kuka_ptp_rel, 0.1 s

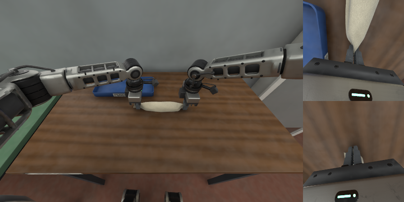R joints 97 29 -120 91 -84 63 -34, 470 -144 875, 0 0 -100, -100 -4 0, 4. L joints 73 26 -87 89 75 -85 -25, 461 88 877, 0 -1 -100, -100 -4 0, 4. Torso joints 438. Base. Head 3 49. Camera 118 4 1309, 66 3 -75, 5 -100 0

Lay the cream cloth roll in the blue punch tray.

R: PTP_REL {A1 0.17, A2 0.11, A3 0.06, A4 0.12, A5 0.09, A6 0.15, A7 -0.04}
R: GRIP(0.7)
L: PTP_REL {A1 0.11, A2 -0.03, A3 0.08, A4 0.05, A5 0.09, A6 -0.14, A7 0.05}
L: GRIP(2.7)
